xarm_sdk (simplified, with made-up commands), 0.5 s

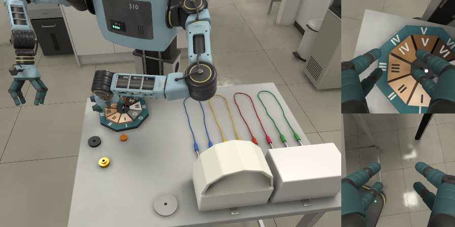R 441 -268 110, 53 21 -83, 36 -93 -1, 52, tips 19 -34 131, 19 34 131, -19 34 131, -19 -34 131. L 305 -24 60, -39 -33 -86, -64 77 0, 51, tips 19 34 131, 19 -33 131, -19 -34 131, -19 33 131. Base. Camera 926 498 786, -65 -27 -71, -37 93 -1
right.set_servo_cartesian([441.3, -268.3, 110.2, -179.7, -34.3, 20.8])
right.set_gripper_position(393)
right.move_thumb(18.6, -34.0, 131.0)
right.move_index(18.6, 33.9, 131.3)
right.move_middle(-18.6, 34.0, 130.6)
right.move_ring(-18.6, -34.2, 131.3)
left.set_servo_cartesian([304.9, -23.9, 60.4, -179.9, -31.0, -140.1])
left.set_gripper_position(389)
left.move_thumb(18.6, 33.8, 130.6)
left.move_index(18.6, -33.5, 131.1)
left.move_middle(-18.6, -34.1, 131.4)
left.move_ring(-18.6, 33.4, 130.7)
base.move(0.0, 0.0, 0.0)

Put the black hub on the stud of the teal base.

right.set_servo_cartesian([441.3, -268.1, 110.2, -179.7, -34.3, 20.9])
right.set_gripper_position(395)
right.move_thumb(18.6, -33.7, 131.0)
right.move_index(18.6, 34.6, 131.3)
right.move_middle(-18.6, 34.3, 130.7)
right.move_ring(-18.6, -34.3, 131.3)
left.set_servo_cartesian([358.2, -21.0, 64.8, -179.6, -33.1, -116.4])
left.set_gripper_position(392)
left.move_thumb(18.6, 34.0, 130.7)
left.move_index(18.6, -33.9, 131.2)
left.move_middle(-18.6, -34.0, 131.5)
left.move_ring(-18.6, 33.5, 130.7)
base.move(-0.3, -0.1, 0.0)
